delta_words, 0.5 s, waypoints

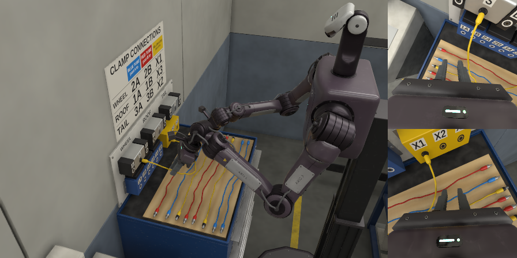R 19 988 1303, -46 82 35, 60 0 80, 24. L -80 890 977, -50 86 -3, -5 1 100, 24. Base. Camera 1085, 0 58 81, 100 0 0

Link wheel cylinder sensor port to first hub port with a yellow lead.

R right 43 down 14 away 52 cw 30 L right 41 down 81 near 40 ccw 33 B500500500
